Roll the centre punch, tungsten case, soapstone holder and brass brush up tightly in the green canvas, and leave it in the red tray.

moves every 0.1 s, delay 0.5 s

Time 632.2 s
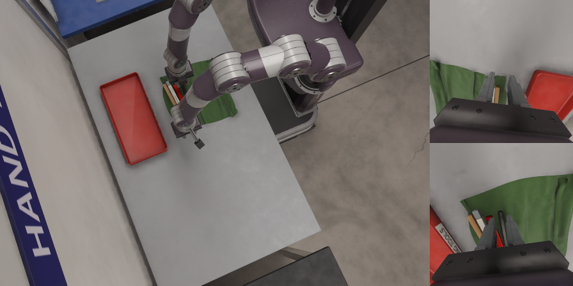C577 R462859393500600500594500534024e482737410 L470849339500600500408500461030e505733350

R501504502
R501505501
R501506501
R501505501
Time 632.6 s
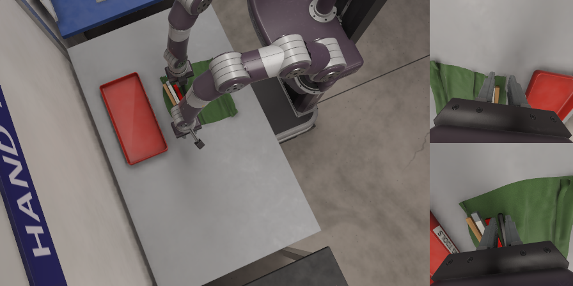C577 R462861393500600500594500534020e481738410 L470849339500600500408500461030e505733350

R501503500
hold
hold
hold
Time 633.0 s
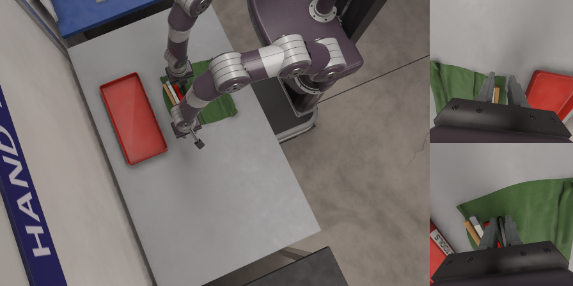C577 R462863394501600500594500534020e480740410 L470849339500600500408500461030e505733350

R499499500500501501492
R498499500500502501490
R499499500500501500494
R500499500500500500494
R501499500500500500494
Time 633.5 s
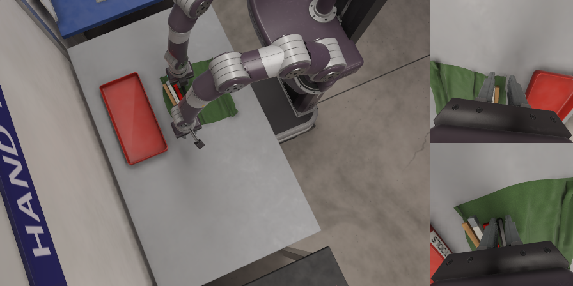C577 R463865394500600500594500534020e480741410 L470849339500600500408500461030e505733350

R501499501
hold
hold
hold
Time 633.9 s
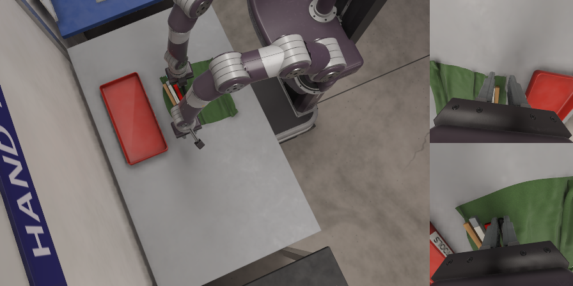C577 R462865394500600500595500532012e480742410 L470849339500600500408500461030e505733350

R501491501
R501483504
R498473513500499500500 L501499501
R494468524500498500500
R487475535500498500500
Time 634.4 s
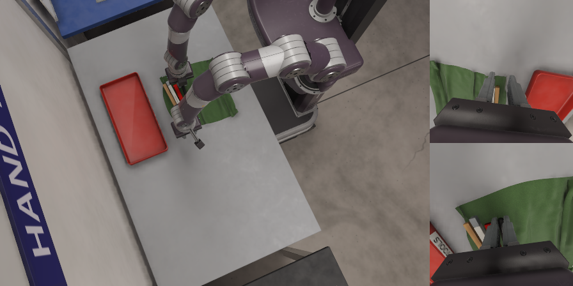C577 R462865394500600500595500533012e480742410 L470849339500600500408500461030e505733350

R483487542
R481495546501498500500
R480496547501498500500 L499499503500500500496
R481496547501498500500 L493501516
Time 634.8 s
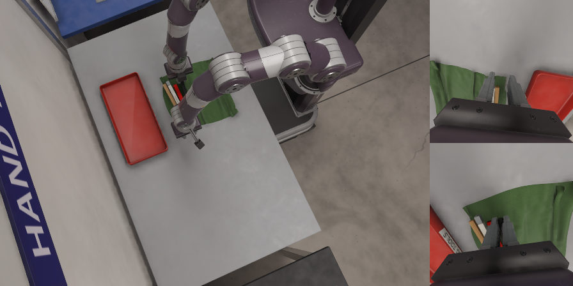C577 R461857397500600500594500534012e481736412 L470849339500600500408500461030e505733350

R481495547 L485502531
R481496548500499500500 L481505539500499500497
R481496545500498501500 L482507540500496500496
R488497529 L483510539500494500500
